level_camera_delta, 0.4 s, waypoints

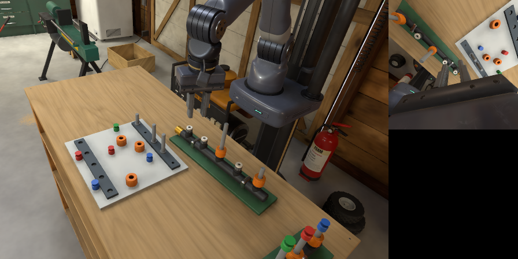R 43 383 585, 1 100 1, -96 1 -30, 26. Base. Camera 577, 6 60 80, 100 -10 0

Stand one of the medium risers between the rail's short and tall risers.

R383577571500529500500
